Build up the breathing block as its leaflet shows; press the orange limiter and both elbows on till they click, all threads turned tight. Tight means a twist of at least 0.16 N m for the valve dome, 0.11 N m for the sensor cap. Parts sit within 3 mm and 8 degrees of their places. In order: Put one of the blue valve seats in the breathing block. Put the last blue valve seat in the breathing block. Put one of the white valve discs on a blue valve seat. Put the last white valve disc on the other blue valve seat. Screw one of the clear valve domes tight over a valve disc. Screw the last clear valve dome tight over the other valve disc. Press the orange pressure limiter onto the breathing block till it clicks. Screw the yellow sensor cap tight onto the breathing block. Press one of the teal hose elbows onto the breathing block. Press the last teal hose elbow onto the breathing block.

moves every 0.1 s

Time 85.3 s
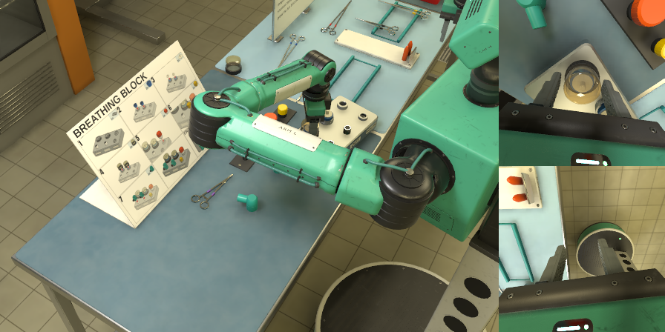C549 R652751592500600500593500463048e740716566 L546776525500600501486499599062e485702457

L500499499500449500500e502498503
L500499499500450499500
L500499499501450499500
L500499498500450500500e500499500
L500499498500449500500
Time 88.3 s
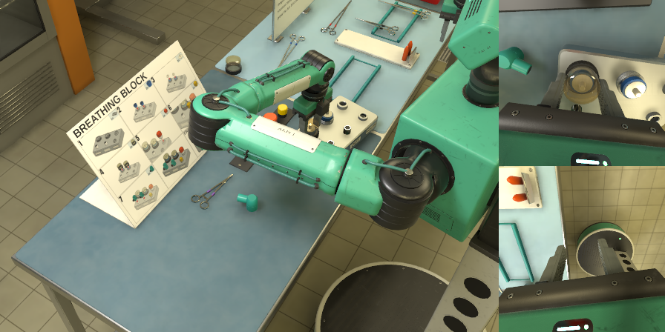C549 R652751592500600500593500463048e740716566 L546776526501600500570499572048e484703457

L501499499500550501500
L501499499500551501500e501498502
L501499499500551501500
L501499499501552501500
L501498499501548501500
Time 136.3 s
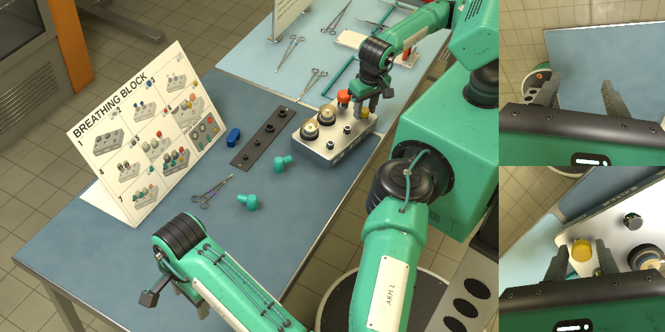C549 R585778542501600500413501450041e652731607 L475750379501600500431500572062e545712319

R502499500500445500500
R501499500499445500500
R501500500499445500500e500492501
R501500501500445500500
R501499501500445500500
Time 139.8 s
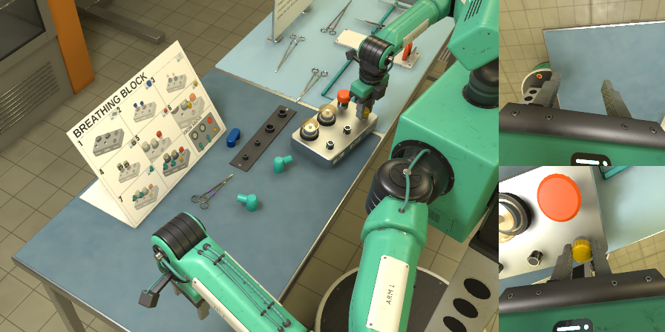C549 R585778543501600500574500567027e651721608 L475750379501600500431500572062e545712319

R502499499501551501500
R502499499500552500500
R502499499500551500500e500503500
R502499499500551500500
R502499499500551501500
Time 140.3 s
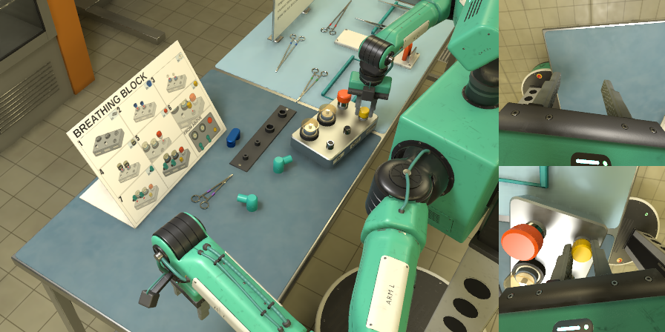C549 R585778543501600500595499468027e651723608 L475750379501600500431500572062e545712319

R501499499501551501500
R501499499501552500500
R501499499500552501500e500503499
R501499500501552501500
R501499500501552500500
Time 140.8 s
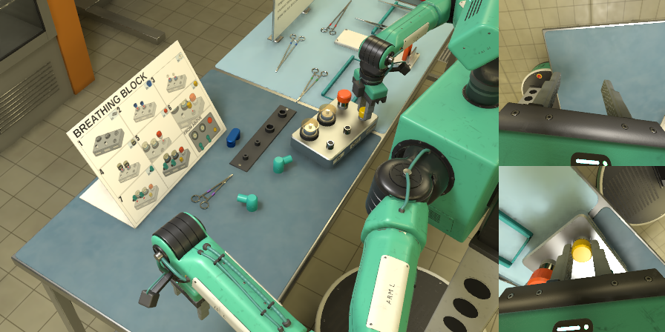C549 R585778543501600500535499406027e652726608 L475750379501600500431500572062e545712319

R501499500501551501500
R501499500501551501500e499504499
R501499500501552500500
R501499500501552500500
R501499500501552500500
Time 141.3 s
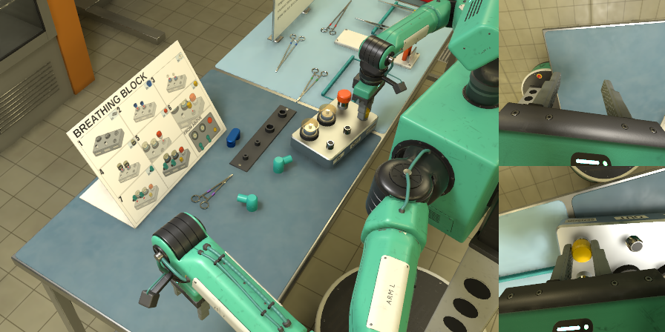C549 R585778542501600499435500424027e652730607 L475750379501600500431500572062e545712319

R501499500501552500500e499504500
R501499500501552500500
R502499500501552500500
R502498501501551500500
R502498501501551500500e499503499
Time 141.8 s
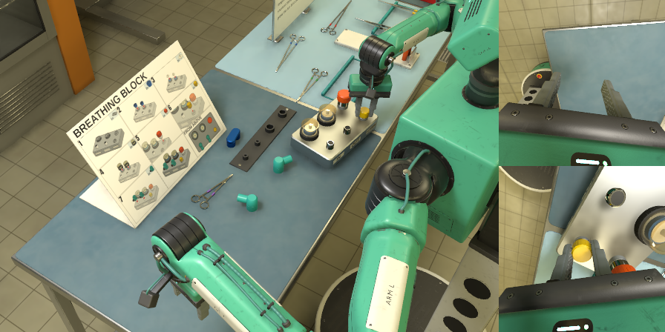C549 R585778542500600499401500511027e652733606 L475750379501600500431500572062e545712319

R502498501501548500500
R502498501501530500500
R502498500501511500500
hold
hold
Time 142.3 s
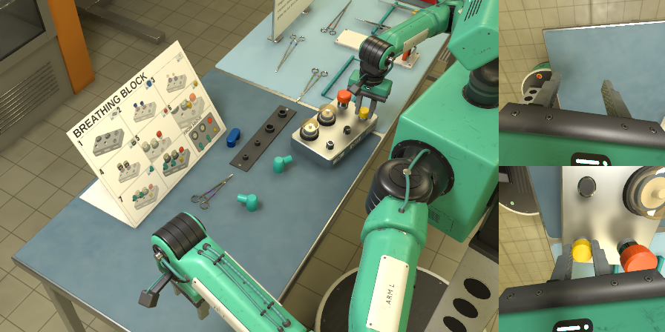C549 R585778542500600499411500546027e652734606 L475750379501600500431500572062e545712319

R502498501501499500514
hold
R502499500
R501500500500500500500
R501500500500497500500
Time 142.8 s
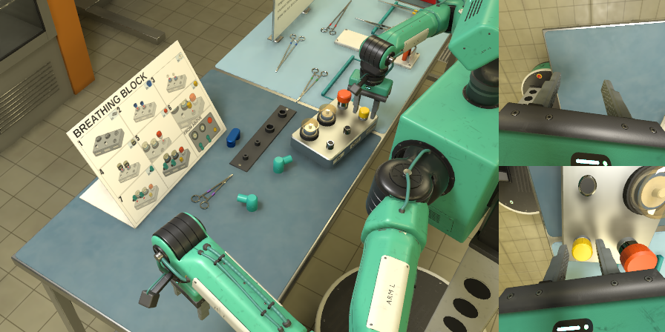C549 R585778543500600500411500546041e652734606 L475750379501600500431500572062e545712319

R501500500500478500500
R501499500500459500500
R501499500500451500500e499492502
R502499500500448500500
R502499500500448499500
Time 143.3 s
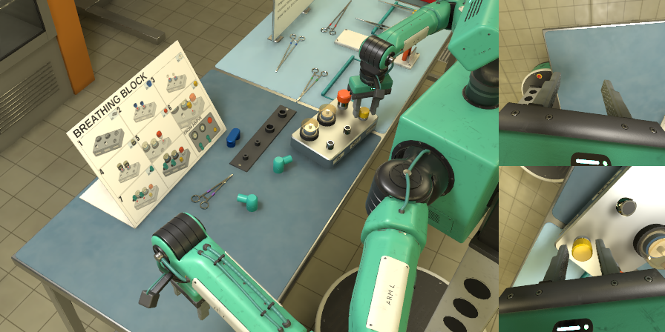C549 R586778543500600500405500468041e652731607 L475750379501600500431500572062e545712319

R501500500500448500500
R501500500500449500500e500492502
R502499500500448500500
R501499500500448500500
R501500500500448500500
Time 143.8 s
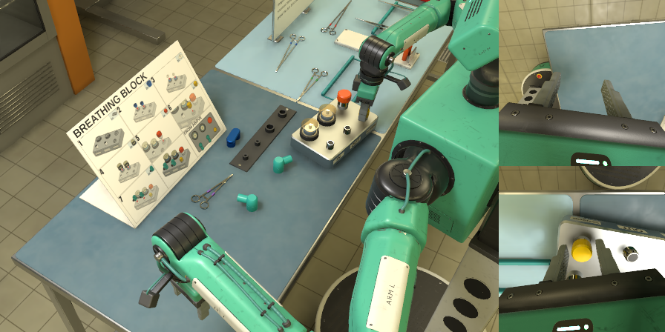C549 R585778542501600500474500403041e652728607 L475750379501600500431500572062e545712319

R501499500500448500500
R501499500500449500500
R501499500500449500500e500491502
R502499500500449500500
R502499500500449499500
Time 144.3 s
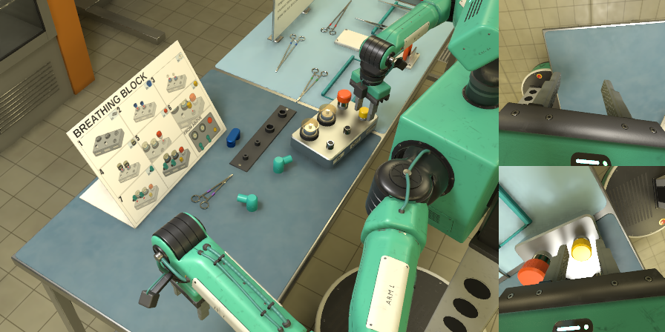C549 R586778542500600500565500424041e651725608 L475750379501600500431500572062e545712319

R501500500500448499500
R501500500499449500500
R501499500499448500500
R501499500500448500500e499493501
R501500500500449500500
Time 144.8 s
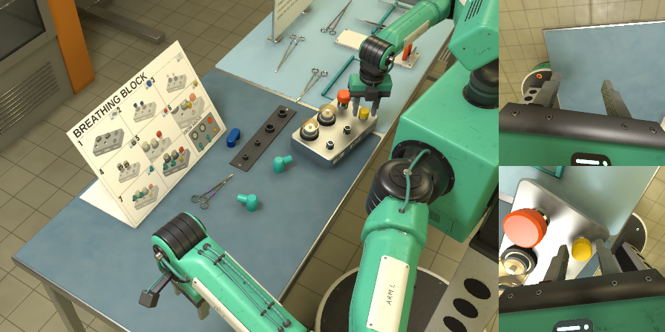C549 R585778542500600500600500501041e651723608 L475750379501600500431500572062e545712319

R502500500500449500500
R502499500500449500500
R501499500500448500500e499493501
R501499500500448500500
R501499500500448499500
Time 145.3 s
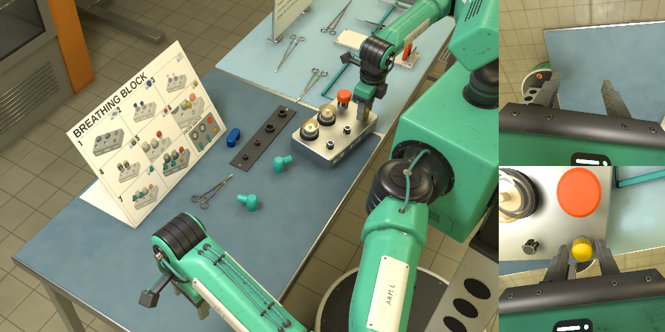C549 R585778542500600500547500588041e651720608 L475750379501600500431500572062e545712319

R501499500500448499500
R501500501500449500500
R502500501500452500500e501494501
R502500500500470500500
R501499500500489500500
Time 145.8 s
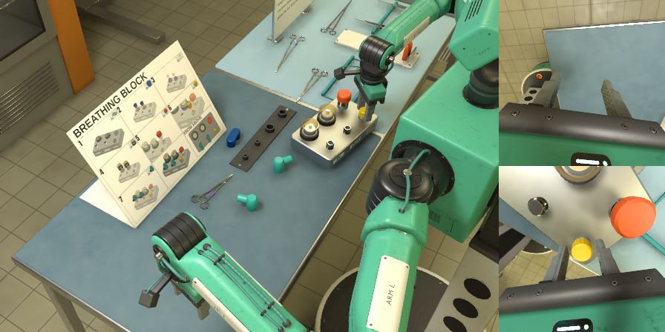C549 R585778542501600500474500597041e651718609 L475750379501600500431500572062e545712319

hold
R501499500500500500460
hold
hold
hold
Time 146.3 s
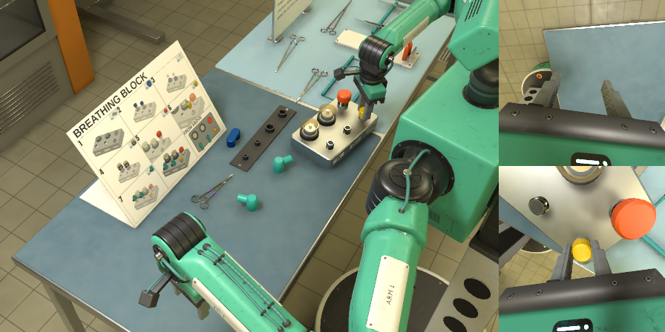C549 R585778543501600500473500596027e650718609 L475750379501600500431500572062e545712319

R502500500500504501500
R502500500500522501500
R502500500500541500500
R502500500500550500500
R502499500500551500500e500501500
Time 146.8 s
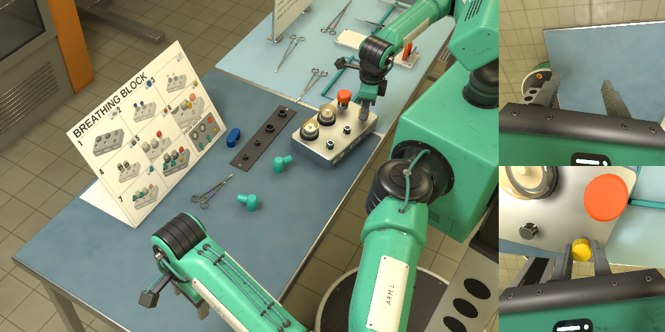C549 R585778543501600500534500594027e651720608 L475750379501600500431500572062e545712319

R502499500500551500500
R502499500501551500500
R502499500501552500500
R502499500501552501500
R502499500501551500500
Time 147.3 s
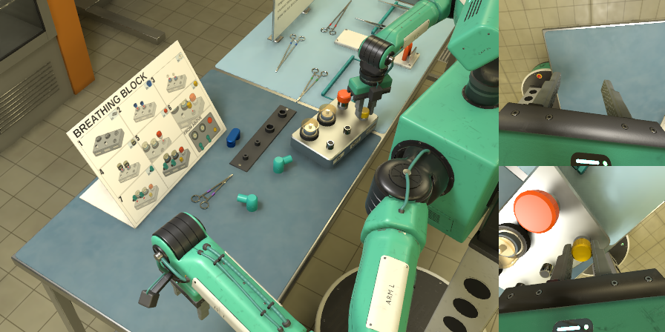C549 R585778543501600500597500526027e651722608 L475750379501600500431500572062e545712319

R502499500500551500500e499502499
R502499500500552500500
R502499500501552500500
R501499500501551500500
R501499500500551500500
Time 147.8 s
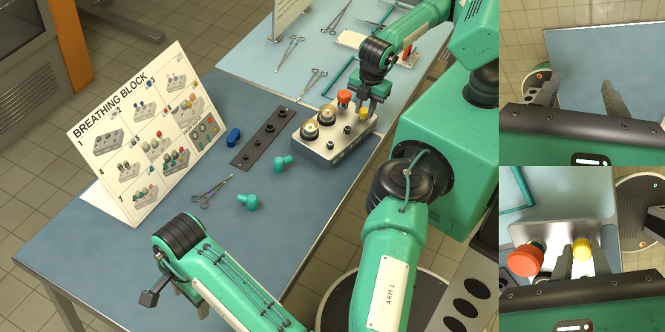C549 R585778543501600500576499434027e652725608 L475750379501600500431500572062e545712319

R501499500501551501500e500503500
R502499500501552500500
R502499500500552500500
R502499500501552501500
R502499500501551500500e499503500
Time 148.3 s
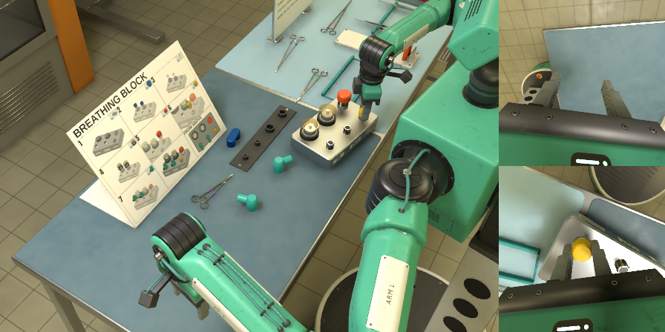C549 R585778543500600500498500400027e652728607 L475750379501600500431500572062e545712319

R501499500500551500500
R501499500501552500500
R502499500501552500500
R502499500501552500500e498503499
R502499500501552500500
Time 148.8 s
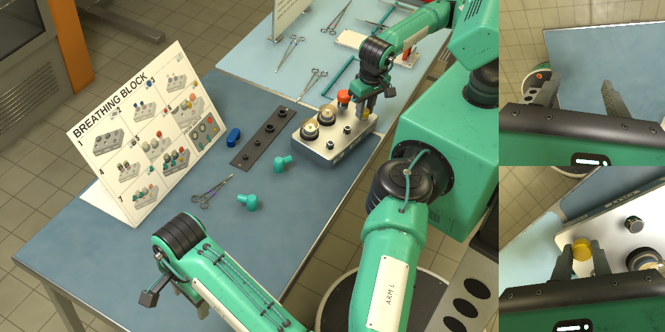C549 R585778542501600500416500445027e652730607 L475750379501600500431500572062e545712319

R502499500501551500500
R502499500501552500500
R502499500501552500500
R502499500501548500500e499503500
R502499500501530500500
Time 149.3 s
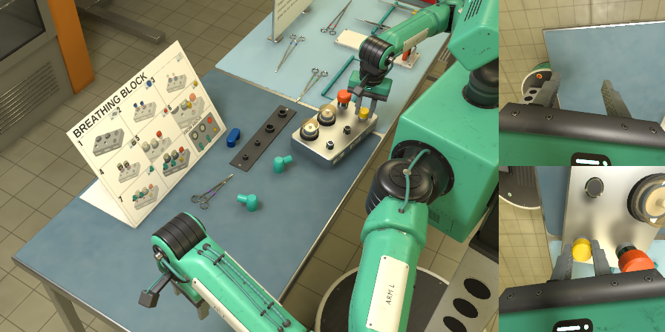C549 R585778542500600500407500536027e652734606 L475750379501600500431500572062e545712319

hold
hold
hold
R502498500501500500514
hold
hold
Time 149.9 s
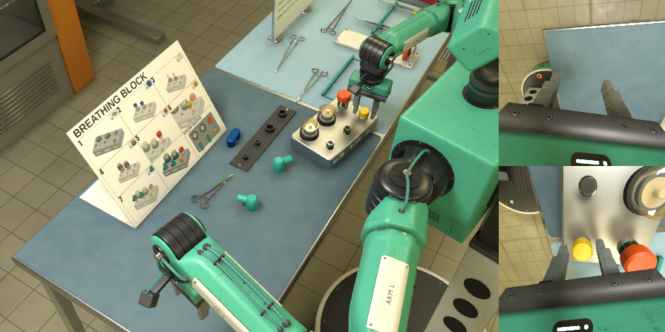C549 R585778542500600500411500545041e652733606 L475750379501600500431500572062e545712319

R501500500
R501500500500488500500
R501500500500468500500
R501499500500453500500
R501499500500449500500
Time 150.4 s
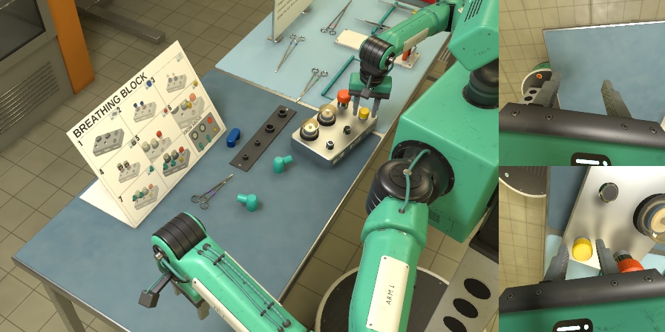C549 R585778542500600500400500505041e652733607 L475750379501600500431500572062e545712319

R501500501500449500500e501492502
R502500501500449499500
R502499500500449500500
R501499499500448500500
R501499500500448500500
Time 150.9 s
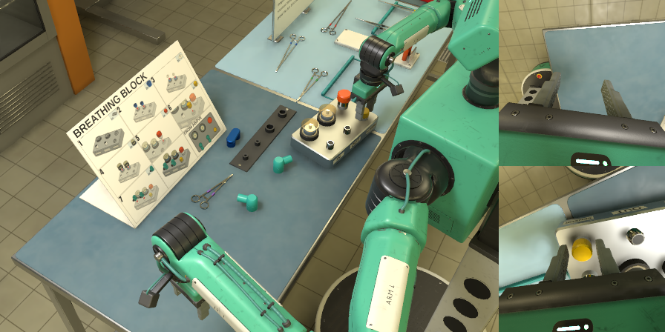C549 R585778542500600500439501420041e652730607 L475750379501600500431500572062e545712319

R501499500500449500500e500491502
R501500500500448500500
R501499500500449500500
R502499500500449499500
R502499501500449499500
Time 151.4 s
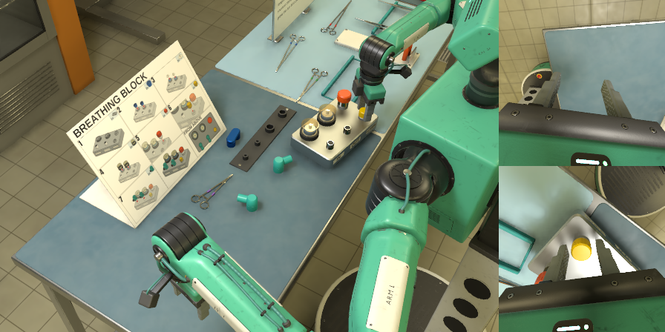C549 R585778542501600500531500405041e651726608 L475750379501600500431500572062e545712319

R501500501499448500500
R501500500499449500500e502493502
R501499500500449500500
R501499500500448500500
R501499500500448500500
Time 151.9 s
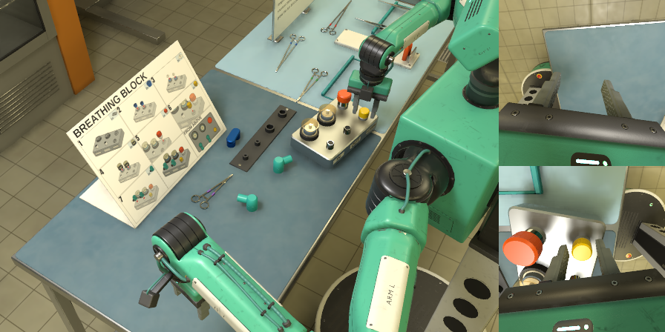C549 R585778543501600500596500472041e651724608 L475750379501600500431500572062e545712319

R502500500500449500500
R502500500500448500500e500493501
R501499500500448500500
R501499500500449500500
R501500500500449499500
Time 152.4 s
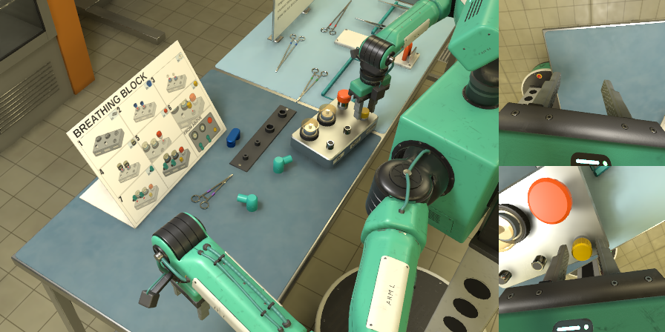C549 R585778543500600500583500556041e651721608 L475750379501600500431500572062e545712319

R501499500500448499500
R501499500500449500500e498493500
R502499500500449500500
R502499500500448500500
R501500500500460500500
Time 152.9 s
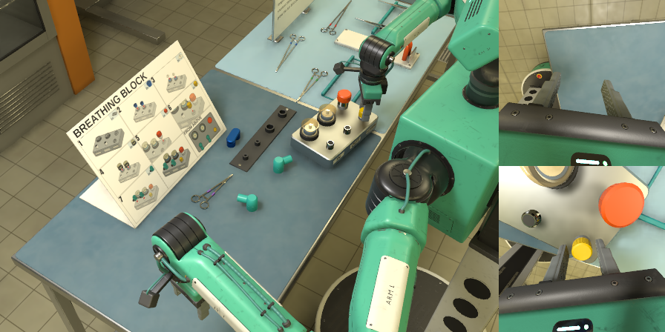C549 R586778542501600500491500600041e651719609 L475750379501600500431500572062e545712319

R501500500500481500500
hold
hold
R501499500500500500460
hold
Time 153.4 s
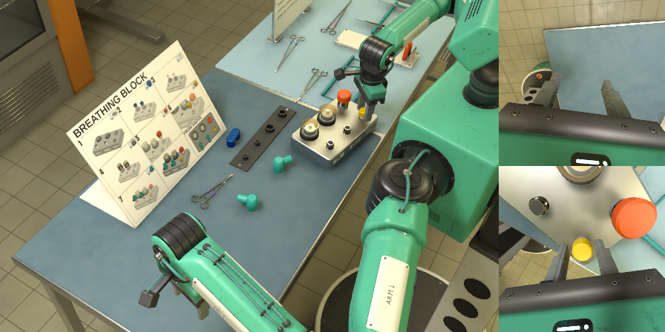C549 R585778542501600500474500596029e651718609 L475750379501600500431500572062e545712319

hold
hold
R501499500500512501500
R501499500500533501500e501501500
R501499500500547500500
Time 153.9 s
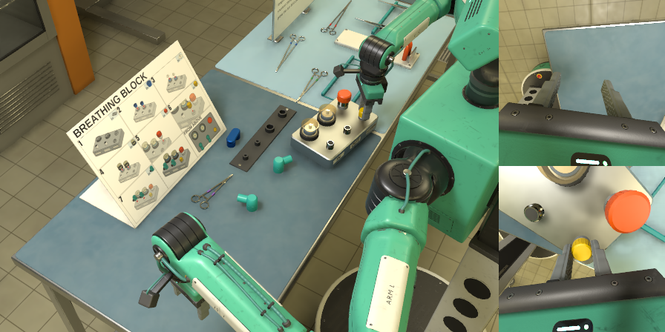C549 R585778543501600500497500600027e651719609 L475750379501600500431500572062e545712319

R501499500500551501500
R501499500500552501500
R501499500500551500500e500502500
R501499500500551501500
R501499500501552501500
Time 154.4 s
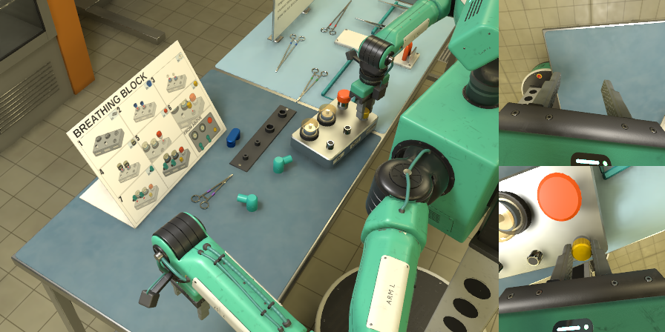C549 R585778543501600500574500567027e651721608 L475750379501600500431500572062e545712319

R501499500500552500500
R501499500500552501500
R502499500501552501500e499502499
R502499500500551500500
R501499500500551501500
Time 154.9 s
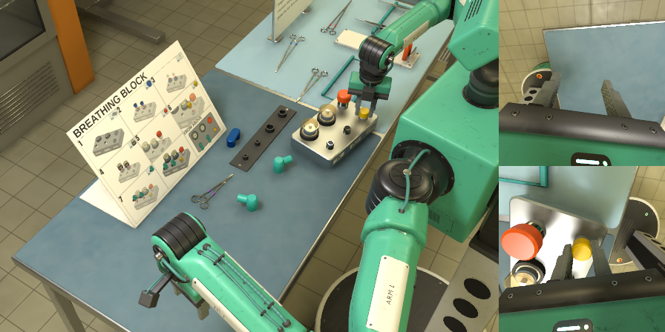C549 R585778543501600500595499467027e651724608 L475750379501600500431500572062e545712319

R501499500501551501500
R501499500501551500500e498502500
R501499500501552501500
R502499500501552501500
R502499500501552500500
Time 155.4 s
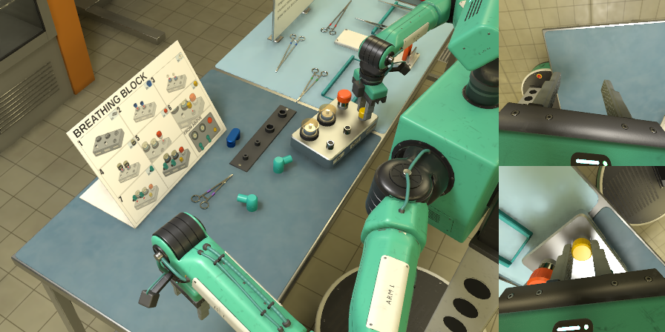C549 R585778542501600499526499404027e652726608 L475750379501600500431500572062e545712319

R502499500501551500500
R502499500501552501500e499503499
R502499500501552500500
R502499500501551500500
R502499500501552500500
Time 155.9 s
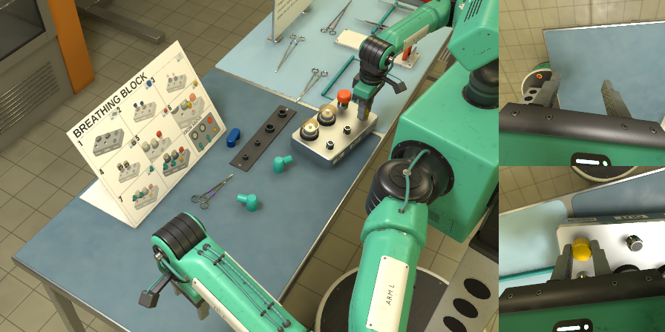C549 R585778542500600499443500418027e652730607 L475750379501600500431500572062e545712319

R502499500501552500500
R502499500501551500500e498503499
R502498500501551500500
R502498500500552500500
R502498500500552500500
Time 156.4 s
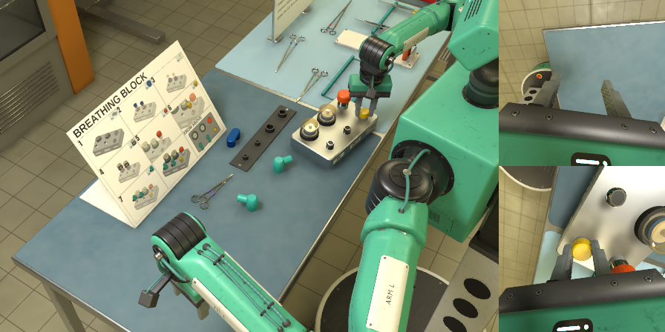C549 R585778542500600500400500510028e652733606 L475750379501600500431500572062e545712319

R502499500500541500500
R502499501500521500500
hold
R502499500500502500500
hold
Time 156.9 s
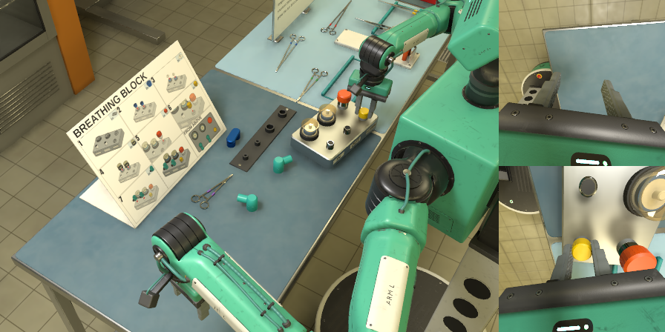C549 R585778542500600500411500545027e653734606 L475750379501600500431500572062e545712319

hold
R502499500500501500514
hold
hold
hold
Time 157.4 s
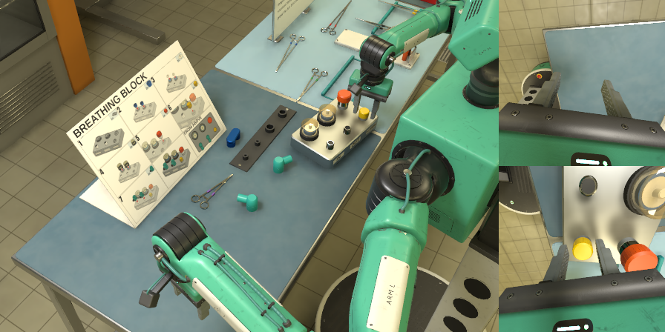C549 R586778542500600500411500546041e653734606 L475750379501600500431500572062e545712319

R501492500500499500500e496491501
R501478500500497500500e495486503
R499468498500491500515e490483503
R496467496500481500500
R488473492500473500500
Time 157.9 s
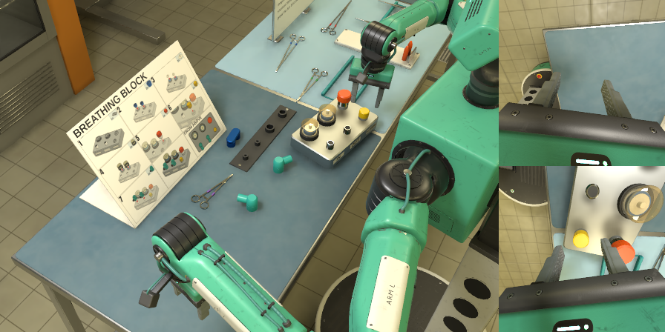C549 R584765541500600500404500526056e648727607 L475750379501600500431500572062e545712319

R477482485500469500500e461478497
R468490480500467500500e453480494
R465495478500466500500e452491490
R465499477500465500500
R466500478500465501500
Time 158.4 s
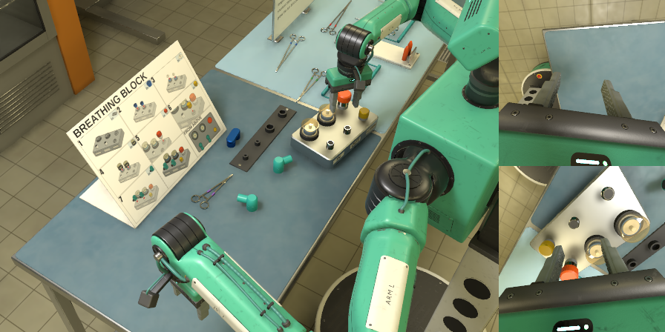C549 R568762531501600500405501470056e625721603 L475750379501600500431500572062e545712319

R466499478500466501500
R466499478500466501500
R465499477500465500500
R465499477500465500500
R466499478500466501500
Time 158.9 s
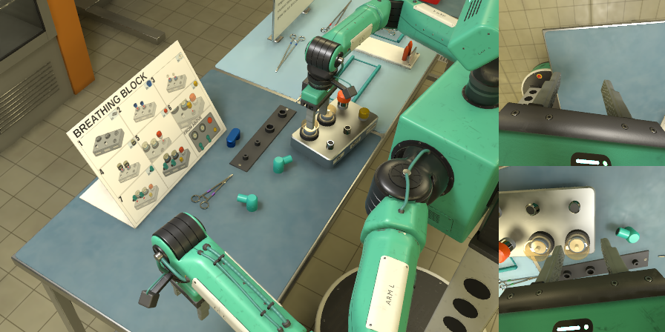C549 R546762517501600501449501414056e603720592 L475750379501600500431500572062e545712319

R466499478499466501500
R466500478499466501500
R466501478500466501500
R468506480500466501500
R473516483500466501500
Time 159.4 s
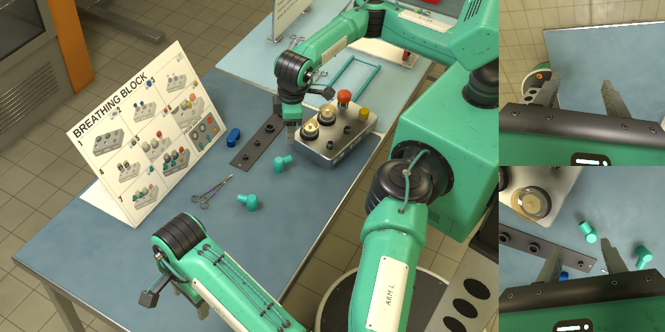C549 R529763506501600500505500400056e586719579 L475750379501600500431500572062e545712319

R481525488500469501500
R490527494500473501500
R496520497500481501500
R500509499
R501502500
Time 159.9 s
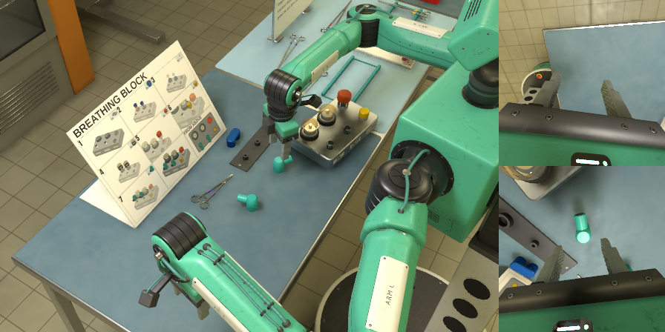C549 R523774502500600500544500410056e582723574 L475750379501600500431500572062e545712319

R501499501499500500500
hold
R502499500500500500500
R502503499
R502509499
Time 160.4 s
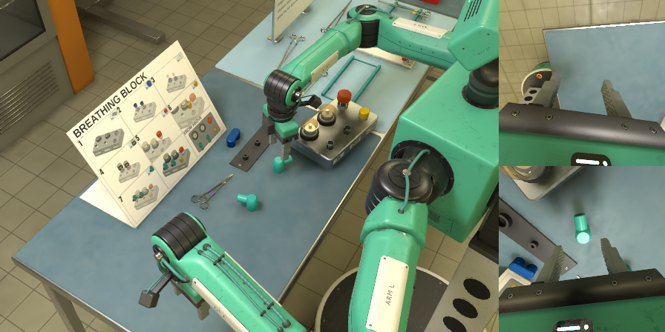C549 R523775502500600500545500410056e582724574 L475750379501600500431500572062e545712319

R502514499
R502514499
R502513499
R502513500
R502513500
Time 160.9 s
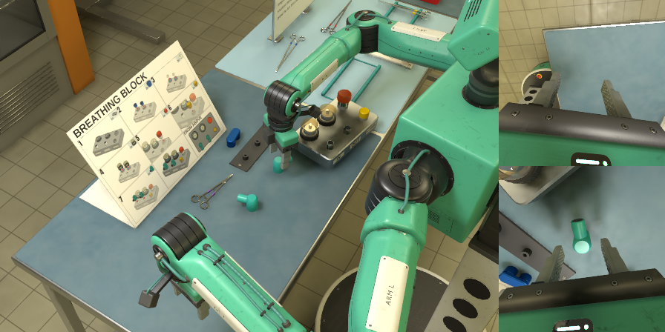C549 R523782502500600500544500410056e583728574 L475750379501600500431500572062e545712319

R501511500
R501510500
R501509500
R502508500
R502506501
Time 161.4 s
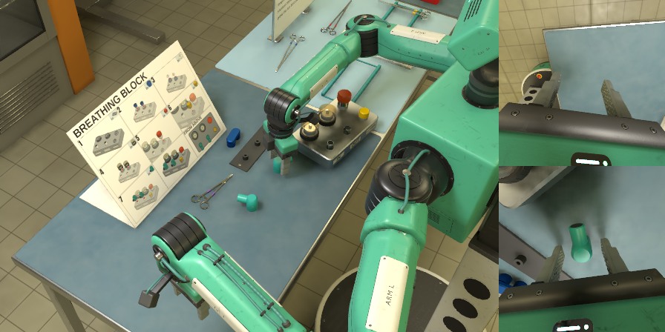C549 R523789502500600500545500410056e583731573 L475750379501600500431500572062e545712319

R501503501
R501501500500501500500
hold
hold
hold
R501498500500500500460
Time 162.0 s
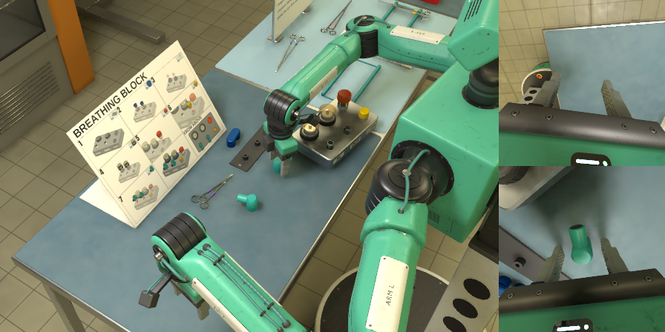C549 R523790502500600500544500410056e584732573 L475750379501600500431500572062e545712319

R501498500500500500460
R501499500500500500460
R501500500500500501471
hold
R502499500500500500500
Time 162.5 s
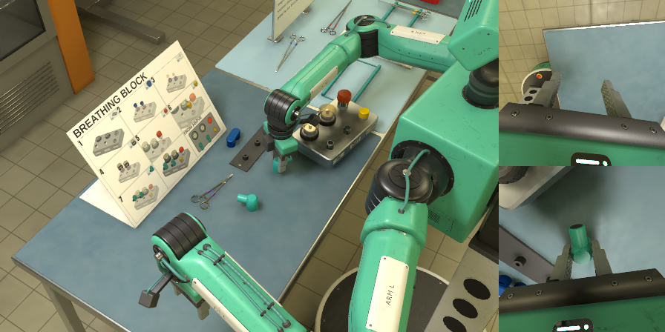C549 R523789502500600500544500410028e584731573 L475750379501600500431500572062e545712319

R502491501500501500500
R503477501500504500500
R505464502500509500500
R507456502500514500500
R509453504500516500500
